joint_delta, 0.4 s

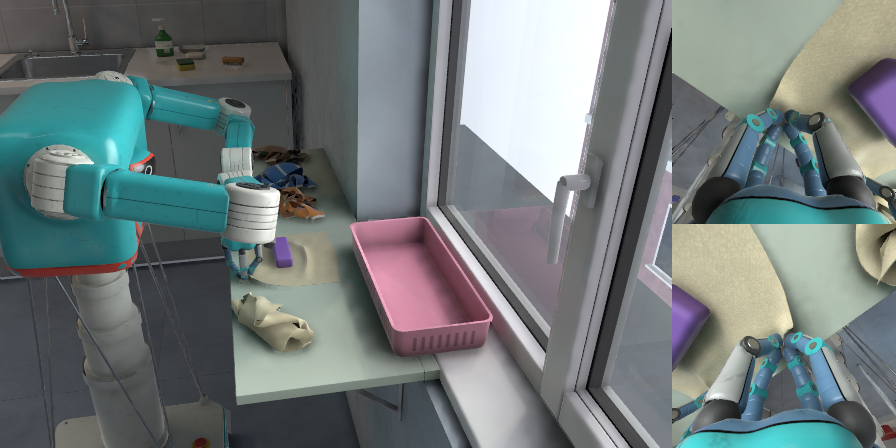R joints 80 34 -89 116 76 -77 -80, 332 -75 14, 0 -1 -100, -100 0 0, 3, tips 0 -10 124, 9 0 124, 0 6 125, -11 0 124. L joints 68 31 -75 114 -110 89 94, 337 68 15, -1 0 -100, 100 -1 -1, 9, tips 0 10 124, 10 0 125, 0 -13 126, -9 0 124. Torso joints 385. Base. Camera 335 -1285 768, 15 87 -47, 98 -18 -1

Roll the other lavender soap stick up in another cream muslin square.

R498500498500499501500497t500506497i491500496m500490497r513500497 L500500500500501500500491t500487493i479500488m500522488r519500489 B500500500
